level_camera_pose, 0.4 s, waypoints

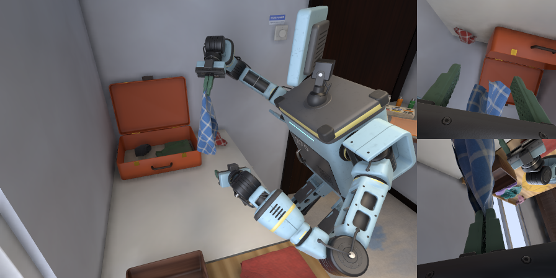R -17 296 866, -19 70 -68, 96 0 -27, 2. L 51 580 741, -24 41 88, -97 0 -26, 70. Base. Camera 773, -2 50 86, 100 3 0
R496574466481570432596500473002 L513645435476541588403500474070 B500500500

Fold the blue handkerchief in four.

R496574466481570432596500473000 L513642438468539586406500465060
